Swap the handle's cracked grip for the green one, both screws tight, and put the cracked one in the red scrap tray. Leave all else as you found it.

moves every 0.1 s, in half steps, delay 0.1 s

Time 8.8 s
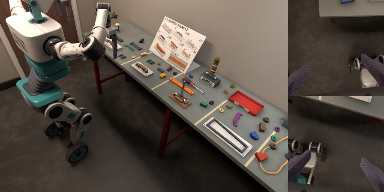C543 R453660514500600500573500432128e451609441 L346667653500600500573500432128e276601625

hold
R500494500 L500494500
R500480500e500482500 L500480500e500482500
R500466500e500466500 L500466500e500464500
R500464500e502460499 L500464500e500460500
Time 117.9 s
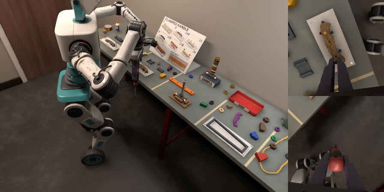C543 R498659458500600500478500402033e471618393 L501703565500600500409500457008e460632628

L481488585e439490555
L479492595e430492557
L477496599e427496550
L477500599e426498545
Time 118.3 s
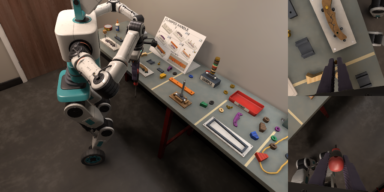C543 R498658458500600500478500402033e471618393 L497699585500600499410500457008e443630642

L477500599
L477500599
L477504599
L477504596
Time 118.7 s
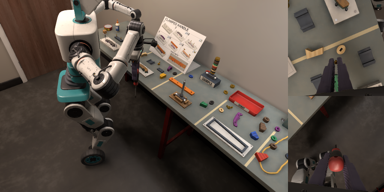C543 R497658458500600500478500402033e471618393 L491700607500600499409500458008e426631649

L478506588
L481508569
L486510551
L494510529
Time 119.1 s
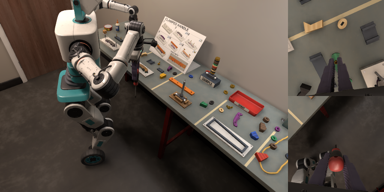C543 R497659458500600500478500402033e471618393 L487701623500600499409500458008e417632652

R500500500 L498508513
hold
hold
hold
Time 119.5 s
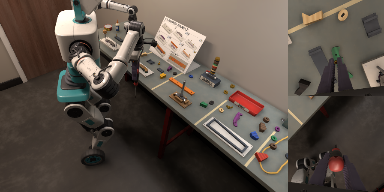C543 R498659458500600500478500402033e471618393 L486703627500600500410500457008e415632652

L500506500
L500512497
L500522497
L500528497
L500528497
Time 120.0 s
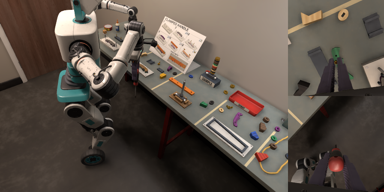C543 R497659458500600500478500402033e471618393 L486705627500600500409500457008e415633652

L500524500e503498500
L500518500
L500510500
hold
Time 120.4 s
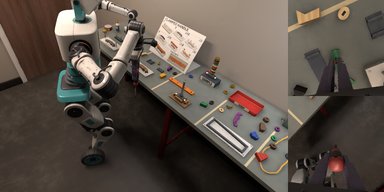C543 R498659458500600500478500402033e471618393 L486711626500600500410500457008e416633652

hold
hold
L500502500
L500504500
L500508500
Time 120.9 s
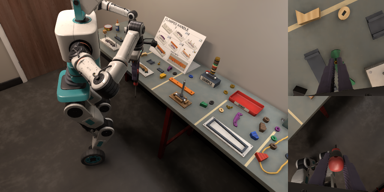C543 R497659458500600500478500402033e471618393 L486712627500600500410500457008e416633652

L500510500
L500512500
L500510500
L500508500
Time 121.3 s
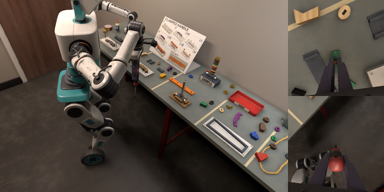C543 R498659458500600500478500402033e471618393 L486714626500600500410500457008e416634652

L500508500
L500506500
L500504500
hold
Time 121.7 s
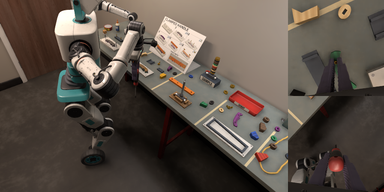C543 R498659458500600500478500402033e471618393 L486715626500600500410500457008e416634652

hold
hold
L500500500500500500518
hold
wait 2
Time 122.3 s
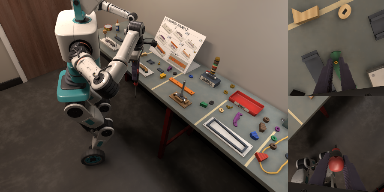C543 R498659458500600500478500402033e471618393 L486715626500600500410500457025e416634652

hold
hold
L500498500
L500492500
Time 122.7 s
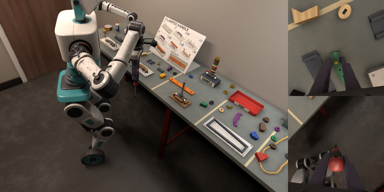C543 R498659458500600500478500402033e471618393 L486715626500600500410500457026e416634652

L502484493500504500500
L507476481500510500500
L514472461500518500500
L520474441500528500500
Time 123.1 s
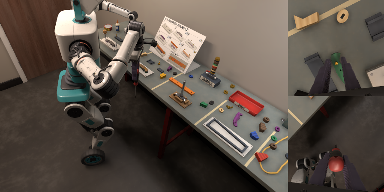C543 R497659458500600500478500402033e471618393 L487711624500600500407500462026e417634651

L527478418500536500500
L533480406500542500500
L535484399500548500500e582490469
L533484398500548500500
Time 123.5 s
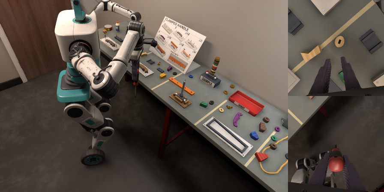C543 R498659458500600499478500402033e471618393 L494706602500600500400500496026e434633646

L535484399500546500500
L535484399497546500500
L533484398497548500500
L533484398500548500500e574490436
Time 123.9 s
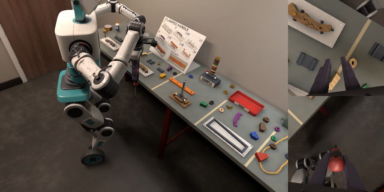C543 R498659458500600499478500402033e471618393 L501703583499600500404499527026e448632639

L536484398500546500500e570490432
L535484399499546498500e565494425
L533488406499544498500e553496430
L529496417499538498500e545498432
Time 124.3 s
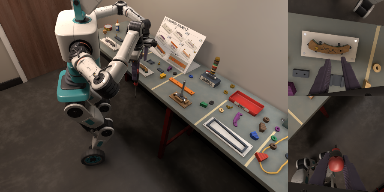C543 R498659458500600500478500402033e471618393 L509700560499600500420499560026e464630623

L522508436499530498500e532504446
L514518461499518498500e516508470
L507520481499508498500
L502518493
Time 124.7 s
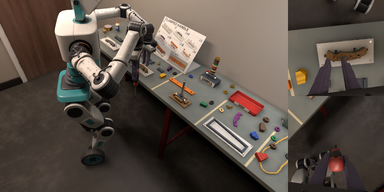C543 R498659458500600500478500402033e471618393 L514702548499600500433499574026e472631610

L500512500
hold
L500500500
hold
hold
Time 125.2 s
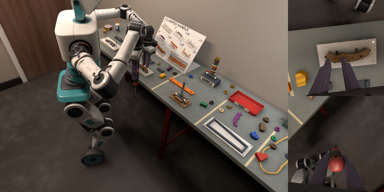C543 R498659458500600500478500402033e471618393 L514704548500600500433500574026e472632611

L500506500
L500512500
L502520499
L502522499
L500520500
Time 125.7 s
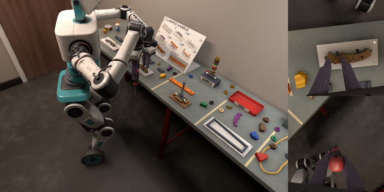C543 R497659458500600500478500402033e471618393 L514707548500600500433500574026e472634610

L498512501
L500506500
hold
hold
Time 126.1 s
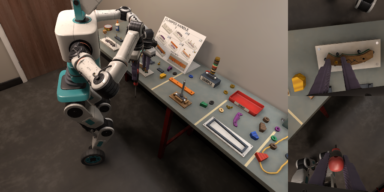C543 R497659458500600500478500402033e471618393 L514709548500600500433500574026e472635610

hold
L500498500500502500494
hold
L500500500
hold
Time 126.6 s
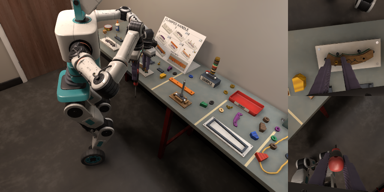C543 R498659458500600500478500402033e471618393 L514709548500600500433500575020e472635610

L500500500500500500494
hold
L500500500500500500495
hold
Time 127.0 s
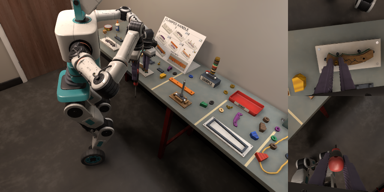C543 R498659458500600500478500402033e471618393 L514709548500600500433500575009e472635610

L500500500500500500497
hold
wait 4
L500498500
L500496500
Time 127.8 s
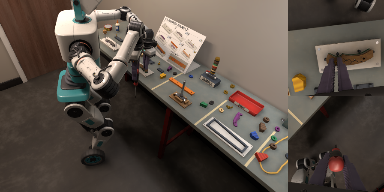C543 R498659458500600500478500402033e471618393 L514709548500600500433500575008e472635610

L500492500
L498486501
L497478505
L493472514
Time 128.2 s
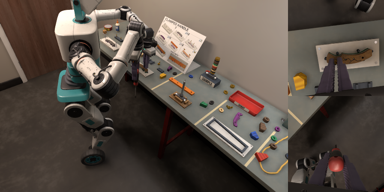C543 R498659458500600500478500402033e471618393 L514707548500600500433500575008e472634610

L486472533
L478474554
L468480573e457486566
L459488588e446486573
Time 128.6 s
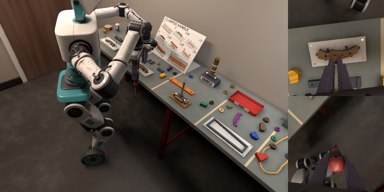C543 R498659458500600500478500402033e471618393 L509700559500600500433500575008e466631621

L457492595
L457492597
L458496599
L458500599
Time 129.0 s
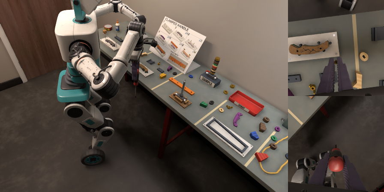C543 R497659458500600500478500402033e471618393 L499699581500600499433501575008e449630638

L460504598
L461506599e417500545
L461506599e415498539
L461506599e414502532
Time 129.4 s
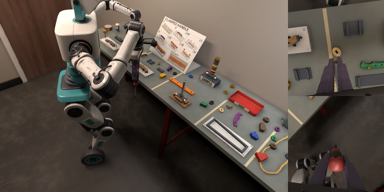C543 R498658458500600500478500402033e471618393 L491700600500600500433500575008e435631646

L458510599e414506526
L460512598e415504518
L460512598e421502512
L463514595
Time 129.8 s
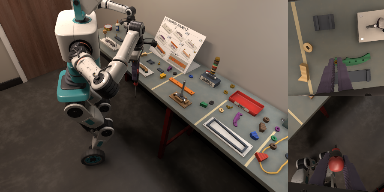C543 R497659458500600500478500402033e471618393 L482702621500600499434501575008e415631652

L465520582
L472526566
L482528544
L491526523
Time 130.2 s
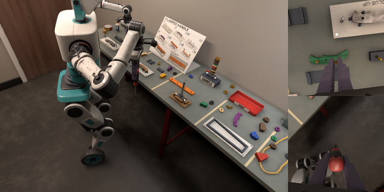C543 R497659458500600500478500402033e471618393 L475707638500600499433500575008e402632653

L497520508
L500514503
hold
L500502500
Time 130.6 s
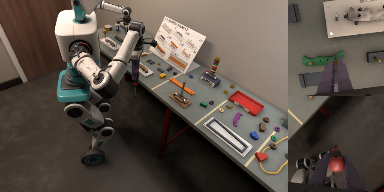C543 R498659458500600500478500402033e471618393 L474711640500600500433500575008e401633653

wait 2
L500502500
L500504500
L499508498
L499512498
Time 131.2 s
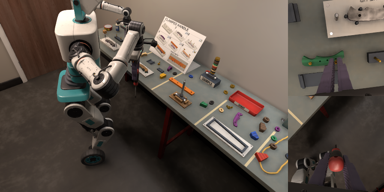C543 R498659458500600500478500402033e471618393 L474711640500600500433500575008e401633653

L500512500
L503510500
L502510499
L500510500
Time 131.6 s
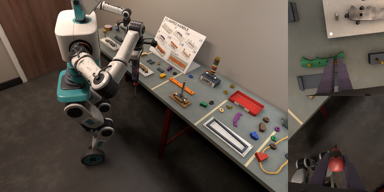C543 R497659458500600500478500402033e471618393 L474714640500600500433500575008e401633653

L498508501
hold
L500502500
hold
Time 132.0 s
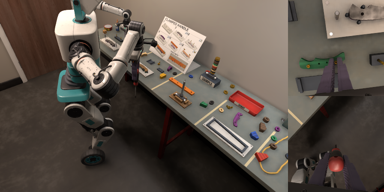C543 R498659458500600500478500402033e471618393 L474715640500600500433500575008e401634653

hold
hold
L500500500500500500536
hold
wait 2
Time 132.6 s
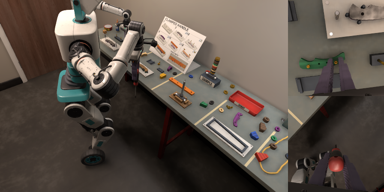C543 R498659458500600500478500402033e471618393 L474715640500600500433500575035e401634653

hold
hold
L500496500
L500490500
L502484493500496500500
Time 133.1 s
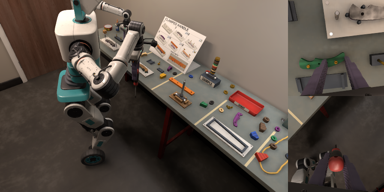C543 R498659458500600500478500402033e471618393 L474715640500600500433500575044e401634653

L506478482500490500500
L514474464500482500500
L523472444500470500500
L530476424500460500500
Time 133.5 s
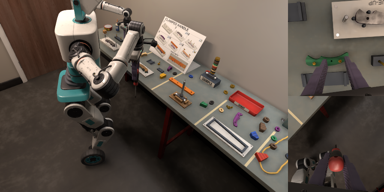C543 R497659458500600500478500402033e471618393 L476710634500600500426500567044e405633653

L534480410500452500500e567494495
L537482402500448500500e580490489
L539484401500448500500
L537486402500448500500
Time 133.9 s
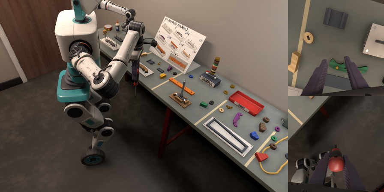C543 R498659458500600499478500402033e471618393 L484705614500600501407500536044e422632651

L536488401497448500500
L537488399497446500500
L539490401500446500500e590496457
L539492401500448500500e586494450
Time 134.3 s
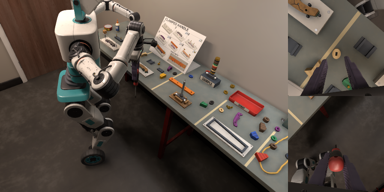C543 R497659458500600499478500402033e471618393 L493703592500600500400500496044e442632643

L539496401499448498500e581498444
L537502402499448498500e576500438
L536506403499448498500e572502433
L533508413499454498500e560504435
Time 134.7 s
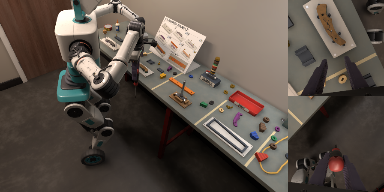C543 R498659458500600499478500402033e471618393 L501702570500600501409500458044e459631629

L528510431499464498500
L519510452499474498500
L510508475499486498500
L505506490
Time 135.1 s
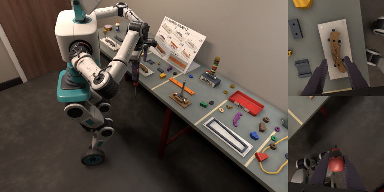C543 R498659458500600500478500402033e471618393 L507704557500600500422500438044e466632620

L502504496500498500500
hold
hold
hold
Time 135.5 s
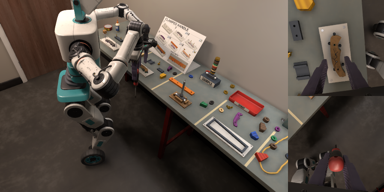C543 R498659458500600500478500402033e471618393 L507705556500600501424500436044e467633619

L498502501
L498508501
L500514500
L500518500
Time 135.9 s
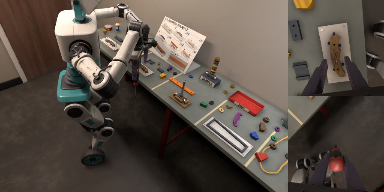C543 R497659458500600500478500402033e471618393 L507706556500600500423500436044e467633619

L500520500
L500518500
L500514500
L500508500
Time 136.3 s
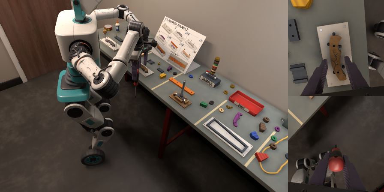C543 R498659458500600500478500402033e471618393 L507710556500600500423500436044e467636619

hold
hold
L500500500500500500494
hold
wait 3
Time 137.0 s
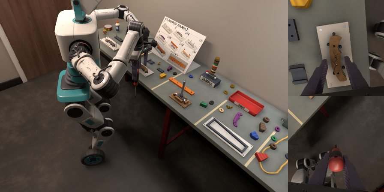C543 R498659458500600500478500402033e471618393 L507711556500600500423500436038e467636619

L500500500500500500494
hold
L500500500500500500494
hold
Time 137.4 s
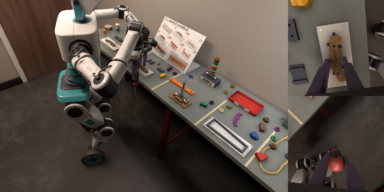C543 R498659458500600500478500402033e471618393 L507711556500600500423500436026e467636619

L500500500500500500494
hold
L500500500500500500494
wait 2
L500498500
hold
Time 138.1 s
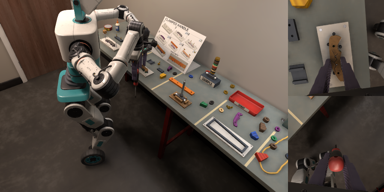C543 R498659458500600500478500402033e471618393 L507711556500600500423500436025e467636619

L500494500
L500490500
L500484500
L500478500
